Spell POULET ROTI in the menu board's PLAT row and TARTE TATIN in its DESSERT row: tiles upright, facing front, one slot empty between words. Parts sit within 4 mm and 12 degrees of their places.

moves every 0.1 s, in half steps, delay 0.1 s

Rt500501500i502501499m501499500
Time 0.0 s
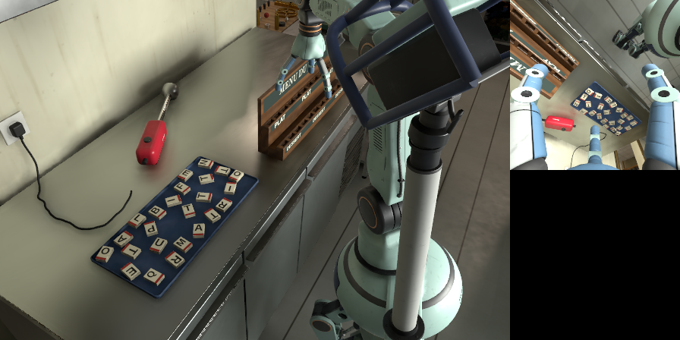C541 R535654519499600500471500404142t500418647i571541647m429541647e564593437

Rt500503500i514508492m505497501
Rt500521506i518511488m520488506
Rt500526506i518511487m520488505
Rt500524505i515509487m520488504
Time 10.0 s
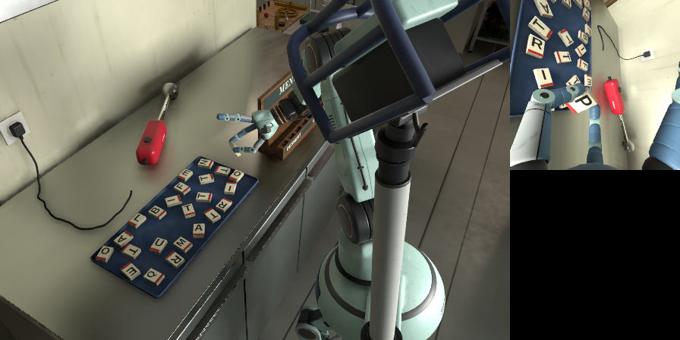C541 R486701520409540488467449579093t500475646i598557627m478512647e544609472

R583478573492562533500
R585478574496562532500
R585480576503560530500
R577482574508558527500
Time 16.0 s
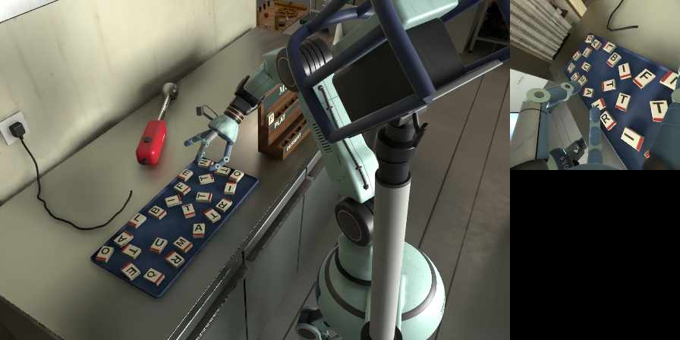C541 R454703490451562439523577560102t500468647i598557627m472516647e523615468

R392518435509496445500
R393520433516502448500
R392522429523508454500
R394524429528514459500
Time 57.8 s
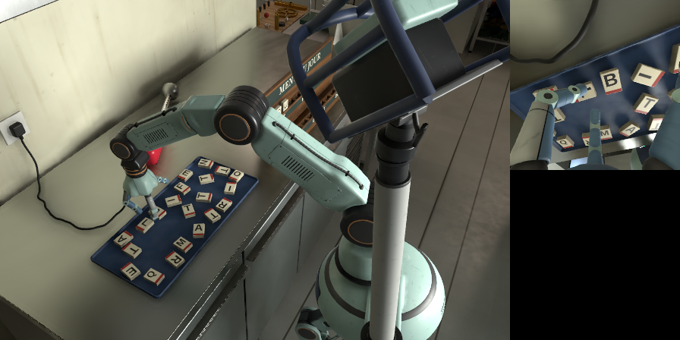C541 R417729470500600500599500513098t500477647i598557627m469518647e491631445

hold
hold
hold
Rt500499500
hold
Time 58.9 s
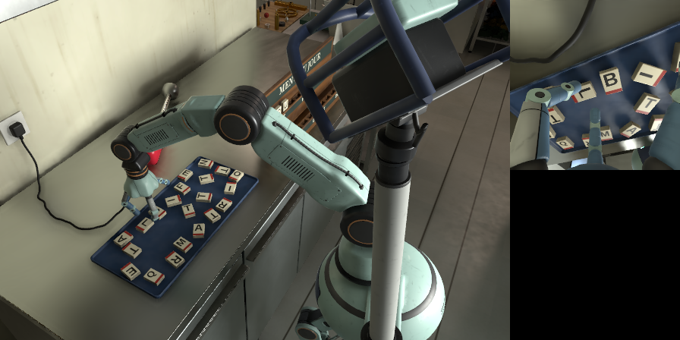C541 R418731470500600500599500511103t500468647i598557627m471517647e491631445

R504526499502518500500
R502528499500510500500
R500522500500506500500
R500514500
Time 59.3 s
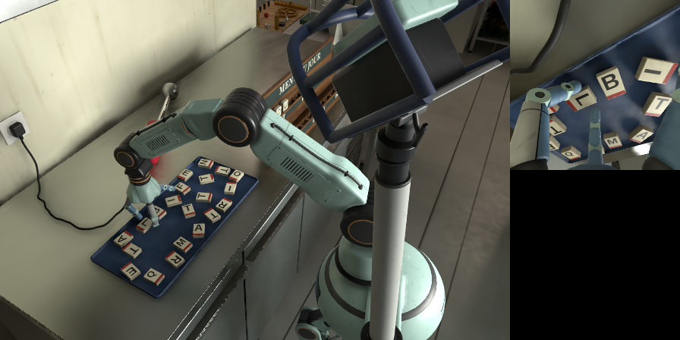C541 R418736469500600500600500499103t500468647i598557627m471517647e490632445

hold
hold
hold
Rt500507500m508495500
hold
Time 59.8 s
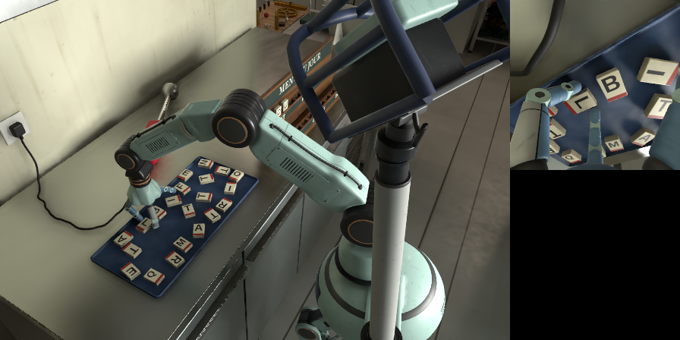C541 R418737469500600500600500499101t500469647i598557627m472516647e490633445

hold
hold
Rt500504498m503498499
Rt500507497m504497499
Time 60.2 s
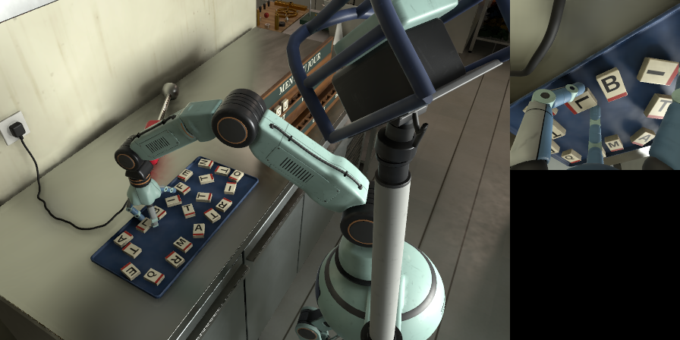C541 R418737469500600500600500499094t500474647i598557627m477514647e490633445

Rt500508496m505495498
Rt500508497m506494498
Rm507492497
Rt500505499m508490496
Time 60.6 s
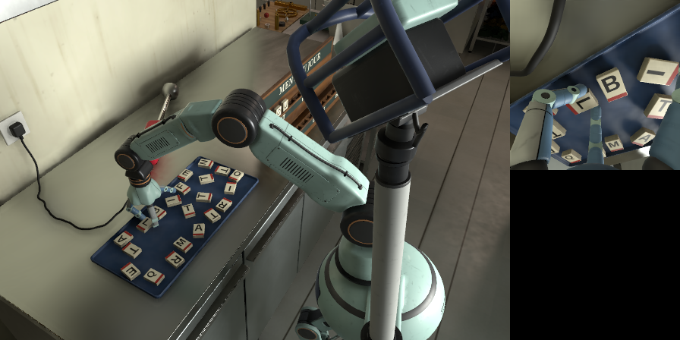C541 R418737469500600500600500499092t500477645i598557627m478515647e490633445

hold
hold
R504490501500500502500
R511476505501500502500
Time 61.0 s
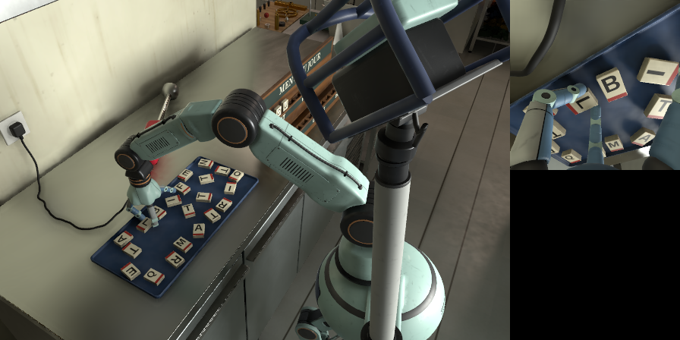C541 R418737469500600500600500499092t500476646i598557627m479514647e491632445

R529462515503500503500
R547456526507498506500
R565456536514486510500
R579460541520476511500
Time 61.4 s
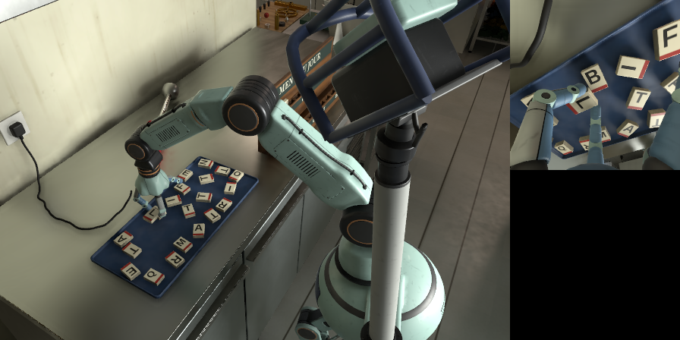C541 R428728475495600506600505503092t500476646i598557627m479514647e500621444

R591462549522476511500
R600464553522480511500
R605468558522482511500
R607470561522484509500
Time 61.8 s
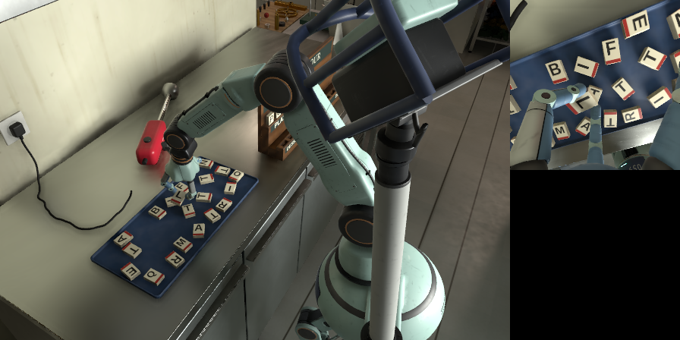C541 R448720487483596521597513521092t500476646i598557627m479514647e518606442

R609472561523486508500
R610474563525486508500
R610474565525488508500
R611474568527490507500
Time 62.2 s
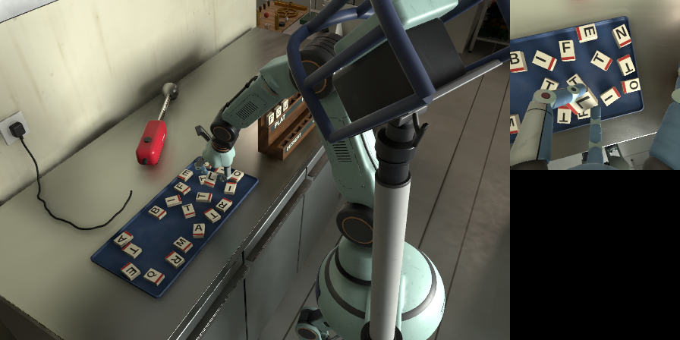C541 R472714501474590535593515533092t500476646i598557627m479514647e535598438

R612476572529492507500
R610478574530494505500
R607476577530494503500
R608474581530494503500
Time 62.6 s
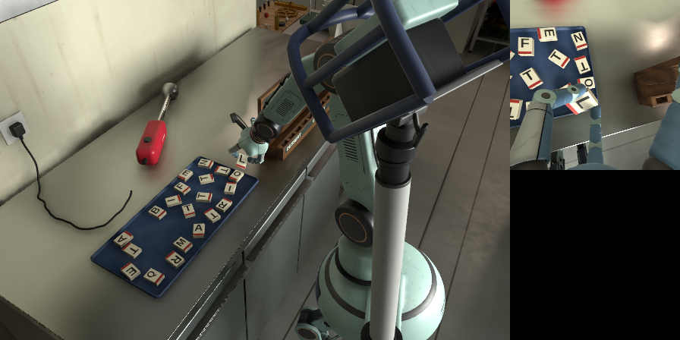C541 R495710516467579552590511542092t500476646i598557627m479514647e544595435

R609474588533494502500
R608474592535494500500
R603476595537492499500
R600476600539488499500
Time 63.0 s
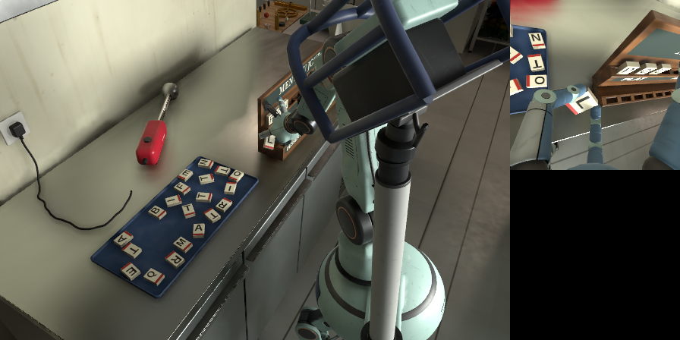C541 R518704535462564567587500549092t500476646i598557627m479514647e547595441

R590476606543484500500
R581478610546478499500
R567480615551472500500
R550482617555466501500
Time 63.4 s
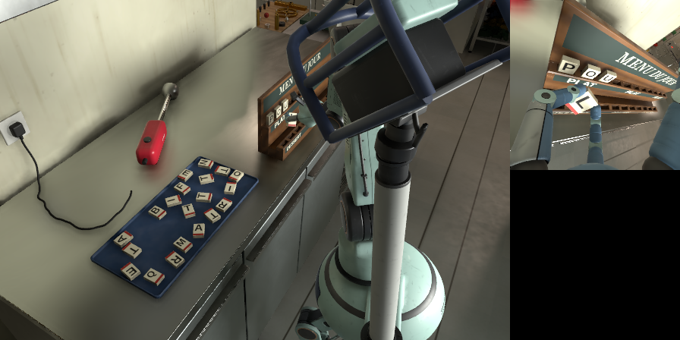C541 R535698559450539577578481560092t500476646i598557626m479514647e554602463

R527486609559460502500
R509490599561456504500
R494498577554460505500
R485504556544468504500
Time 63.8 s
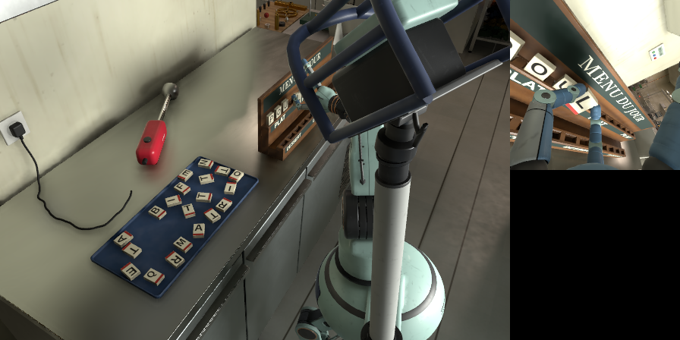C541 R538695579427508568559455567092t500476646i598557627m479514647e565620488

R479506536528478503500
R480508522512490501500
R487506511504496501500
hold
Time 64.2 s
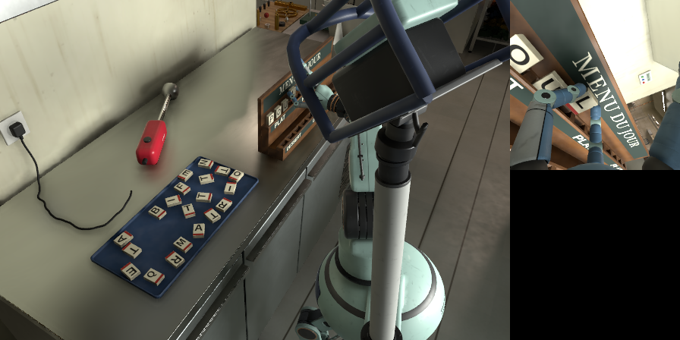C541 R534696584420498560552446567092t500476646i598557627m479514647e567629496

R500502502
hold
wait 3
R500502502500498500500
R501506504498496500500
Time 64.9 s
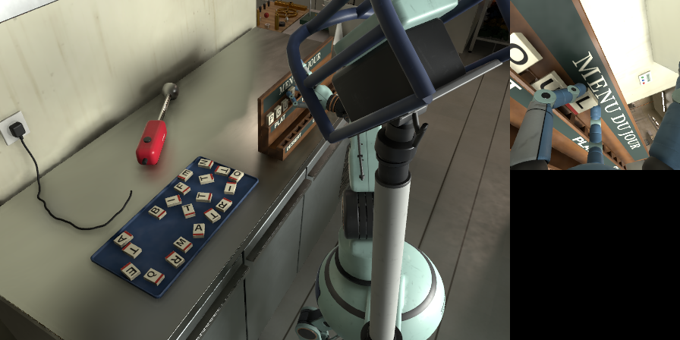C541 R534696585420498560552447567092t500476646i598557627m479514647e567630497

R503514505496494501500
R503520503
R500522500
R500522500500498500500
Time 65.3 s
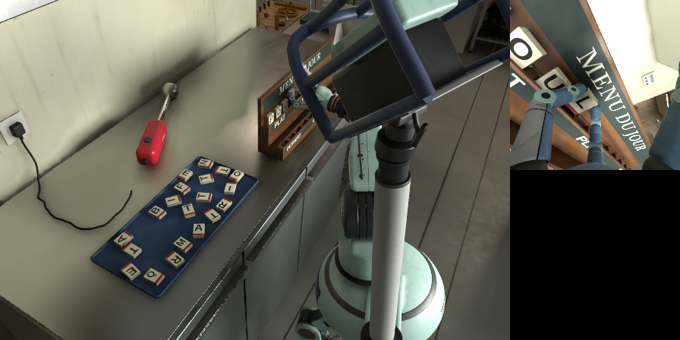C541 R534699585418499558550448569092t500476646i598557627m479514647e568633499

R500516500
R500510500
hold
R500502500
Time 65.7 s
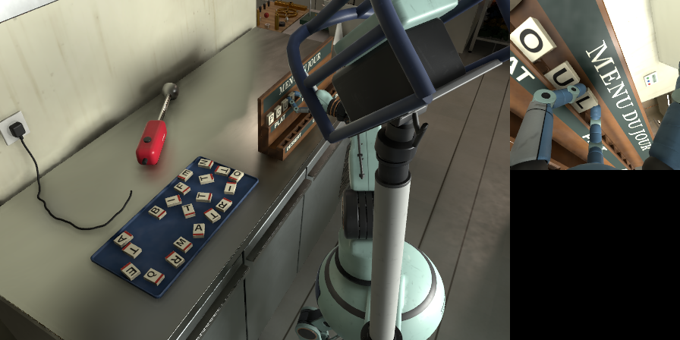C541 R534702585418499557549448570092t500476646i598557627m479514647e568635500

hold
hold
Rt500497500m492504500
Rt500494501m489507500
